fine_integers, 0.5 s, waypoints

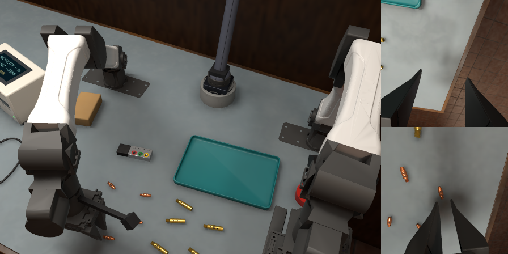R 501 -77 35, 3 2 -100, 99 14 3, 21. L 397 296 109, 1 2 -100, 0 100 2, 75. Camera 740 208 736, -61 -24 -75, -38 93 1
50058,-7706,3489,20535,23650,442,2111,39704,29649,10861,-76,31333,361,7500

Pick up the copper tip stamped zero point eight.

49709,-7587,1302,20418,23889,133,2111,39703,29649,10861,-75,31333,361,7500
